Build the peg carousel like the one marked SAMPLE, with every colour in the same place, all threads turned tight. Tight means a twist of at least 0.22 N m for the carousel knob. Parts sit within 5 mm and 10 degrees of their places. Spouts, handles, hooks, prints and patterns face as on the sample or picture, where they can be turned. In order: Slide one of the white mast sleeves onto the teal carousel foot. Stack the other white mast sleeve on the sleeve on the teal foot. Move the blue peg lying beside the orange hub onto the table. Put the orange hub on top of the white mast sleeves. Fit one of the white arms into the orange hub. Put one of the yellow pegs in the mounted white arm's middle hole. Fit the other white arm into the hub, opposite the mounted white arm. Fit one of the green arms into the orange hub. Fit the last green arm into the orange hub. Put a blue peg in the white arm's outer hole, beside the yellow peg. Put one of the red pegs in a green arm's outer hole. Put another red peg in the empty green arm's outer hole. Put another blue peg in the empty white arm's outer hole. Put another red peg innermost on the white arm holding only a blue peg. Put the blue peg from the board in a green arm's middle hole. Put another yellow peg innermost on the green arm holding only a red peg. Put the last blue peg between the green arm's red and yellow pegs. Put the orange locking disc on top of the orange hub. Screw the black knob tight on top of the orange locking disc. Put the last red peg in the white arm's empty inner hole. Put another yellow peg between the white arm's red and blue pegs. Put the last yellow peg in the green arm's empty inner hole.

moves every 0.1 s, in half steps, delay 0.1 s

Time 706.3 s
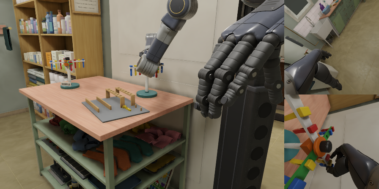C517 R523551606554578533451498587016t515525624i515569626m507543572r491540564l478539558e504539497 L531523317500600500596500527096t515512623i521394624m504394625r487393622l472396602e614521340

R479458473
R481454467
R485456466
R489464472
R493478482
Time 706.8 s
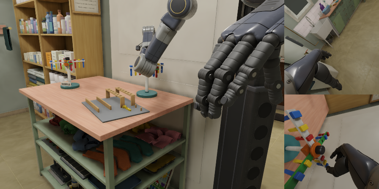C517 R518541599554577533451497587016t515525624i515569626m507544574r491540566l478539559e502539495 L531524317500600500596500527096t515512623i521394624m504394625r487393622l472396602e614521340

R498490492
hold
hold
hold
Re484490499
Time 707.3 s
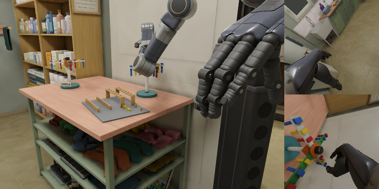C517 R517538596554578533451497587016t515525624i515569626m507544574r491540566l478539559e501538494 L531523317500600500596500527096t515512623i521394624m504394625r487393622l472396602e614521340

R502498502e460474491
Re446462488
Re444456486
Re444452488
R502500500e442444490
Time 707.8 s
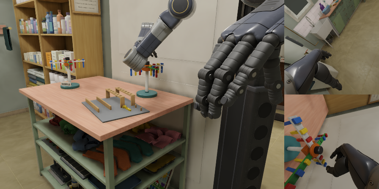C517 R517537597554578533451497587016t515525624i515569626m507544574r491540566l478539559e487528491 L531524317500600500596500527096t515512623i521394624m504394625r487393622l472396602e614521340

Re444438492
Re448434494
Re452430498
Re456426499
Re462422503
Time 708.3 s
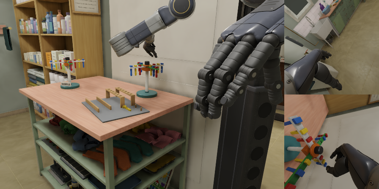C517 R517537596554578533451497587016t515525624i515569626m507544574r491540566l478539559e473510490 L531524317500600500596500527096t515512623i521394624m504394625r487393622l472396602e614521340

Re474440503
R502500500
hold
hold
R500500492498496502500t501503500i500497500
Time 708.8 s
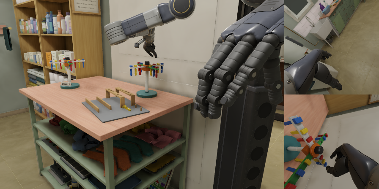C517 R517538596554578533451498587016t515525624i515569626m507544574r491540566l478539559e470502491 L531524317500600500596500527096t515512623i521394624m504394625r487393622l472396602e614521340

R495502482496490504500t500504499i500496499
R491502468492482504500t500505499i500495499m500500498r499500498l501500498
R487504458490476506500t500501500i500498500m500500501r499500500l501500500
R484506450490472508500t500502500i500497500m500500499r500500499l500500499
R482506447490468508500t500499501i500500501m500500501r500500501l500500502e501508484
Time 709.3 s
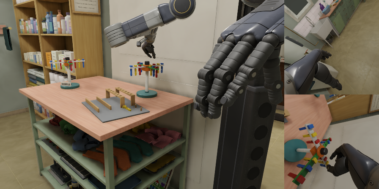C517 R513539587544582536436500577010t515529624i515564625m507544573r490540565l479539558e471505486 L531524317500600500596500527096t515512623i521394624m504394625r487393622l472396602e614521340

R482506447488466506500l500500501
R480506447486466508500
R482506449486468508500
R482508449488468508500
R482510447488466508500e500500504
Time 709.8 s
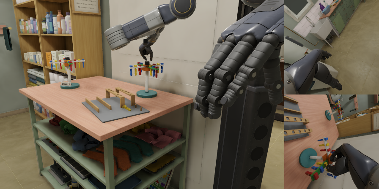C517 R507540574527588539417502555011t515529625i516565626m507544574r490540566l478539559e471507485 L531524317500600500596500527096t515512623i521394624m504394625r487393622l472396602e614521340

R482514447486466506500
R480520447486468506500
R480526447486468506500
R480530449486466504500e504510496
R480536449484466503500
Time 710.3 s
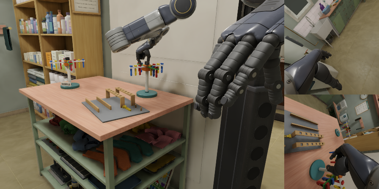C517 R500547557509594534403501523011t515529625i516565626m507544574r490540566l478539559e472510483 L531524317500600500596500527096t515512623i521394624m504394625r487393622l472396602e614521340

R478544447484468501500
R478550447486468500500
R480554447486466500500e511522476
R480560449486466498500e513520476
R478562451486468496500e515522471
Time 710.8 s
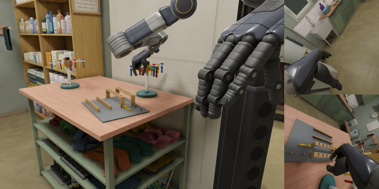C517 R493561542500597522400502491011t515529625i516565626m507544574r490540566l478539559e476515477 L531524317500600500596500527096t515512623i521394624m504394625r487393622l472396602e614521340

R478564451486468496500e517524469
R478566449486466496500e519524471
R478566449486466498500e521522473
R478566449486468496500e521520475
R478566451486468496500e519520477
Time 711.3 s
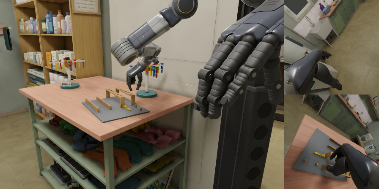C517 R486578529498599511407502462011t515529625i516565626m507544574r490540566l478539559e480521470 L531524317500600500596500527096t515512623i521394624m504394625r487393622l472396602e614521340

R478564453488470498500e519520481
R481556459490472498500e517516483
R487542468492480498500
R493526480494488498500
R498512492
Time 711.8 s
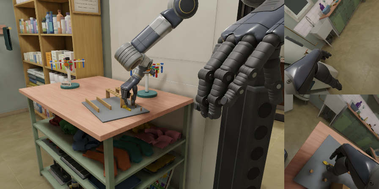C517 R481593516500600500420500440011t515529625i516565626m507544574r490540566l478539559e485526465 L531524317500600500596500527096t515512623i521394624m504394625r487393622l472396602e614521340

R500502498500498500500
hold
hold
R502512504
R502526504
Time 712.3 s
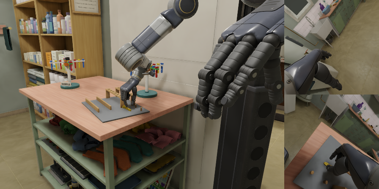C517 R481595516500600500420500440011t515529625i516565626m507544574r490540566l478539559e486526465 L531524317500600500596500527096t515512623i521394624m504394625r487393622l472396602e614521340

R502532502
R502528502
R502516502
hold
hold
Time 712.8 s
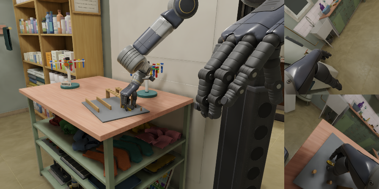C517 R481600516500600500420500440011t515529625i516564626m507544574r490540566l478539559e487528466 L531524317500600500596500527096t515512623i521394624m504394625r487393622l472396602e614521340

Ri499501499
Rt500505500i500494500
Rt500506500i500494500
Rt500506500i501494500
Rt500506500i501494500
Rt500504499i501494499
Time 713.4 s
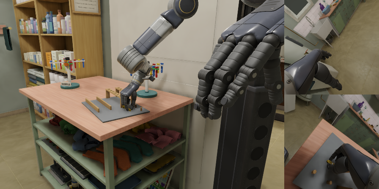C517 R481600516500600500420500440002t515534625i516559626m507544574r490540566l478539559e487528466 L531524317500600500596500527096t515512623i521394624m504394625r487393622l472396602e614521340

Rt501504498i501494498m500500498r500501498l501500498
Rm500500497r500500497
Rm500500497r500500497l501500497
Rt500504499m500500497r500500497
hold
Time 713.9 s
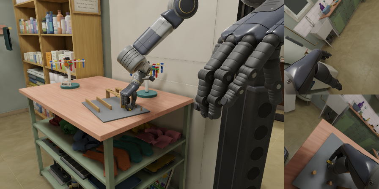C517 R481600516500600500420500440002t515534624i516558626m507544570r490540562l479539556e487528466 L531524317500600500596500527096t515512623i521394624m504394625r487393622l472396602e614521340

Rm500500498r500501498l500501499
R502498500
R502488500e492492500
R498476496
R479480471500506500500
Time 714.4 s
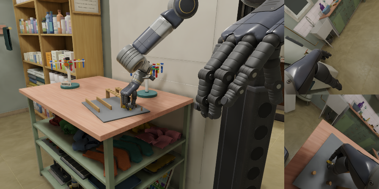C517 R481598516500600500420500440002t515534624i516557626m507544569r490541561l479540555e487527466 L531524317500600500596500527096t515512623i521394624m504394625r487393622l472396602e614521340

R462492443500514500500
R452498426500518500500e488450424
R447498418500518500500e489440422
R449498420500516500500e498442426
R456500429500514500500e502448438
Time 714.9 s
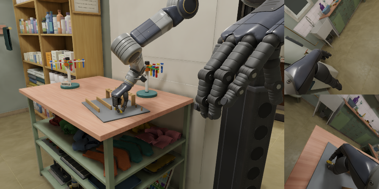C517 R467597496500600500412500452002t515534624i516557626m507544568r490541561l479540555e484513446 L531524317500600500596500527096t515512623i521394624m504394625r487393622l472396602e614521340

R468500451500512500500
R479498469498508500500
R490498486
R498500498
hold
